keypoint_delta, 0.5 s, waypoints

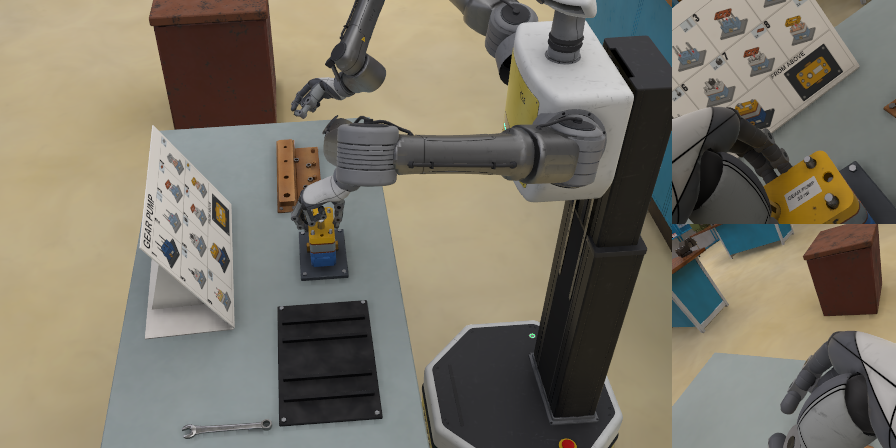R -145 1121 1709, -74 59 -33, -25 21 94, 9, tips 17 32 122, 18 69 124, 7 48 80, -11 44 71. L -74 1174 1331, 0 100 5, 100 0 4, 48, tips 13 -17 134, 26 -81 135, 7 -81 135, -11 -47 60. Base. Camera 1279, -2 66 75, 100 3 0

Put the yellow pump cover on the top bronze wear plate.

R498502477514524513518521505t500499500i499500500m500500500r500500500 L500500500507500500498501500t500500500i500500500m500500500r500501500 B500500500
